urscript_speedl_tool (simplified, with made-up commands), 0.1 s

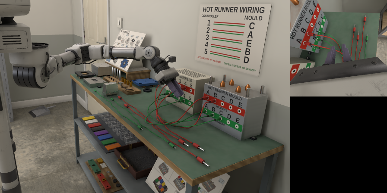R 161 339 1048, 56 72 -41, -60 1 -80, 21. Base. Camera 505, 1 32 95, 100 -3 0

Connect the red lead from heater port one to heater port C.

speedl(in_tool([0.053, 0.133, 0.180, -0.42, -0.01, 0.38]), a=5)
rq_move(206)
set_base([0.000, 0.000, 0.00])
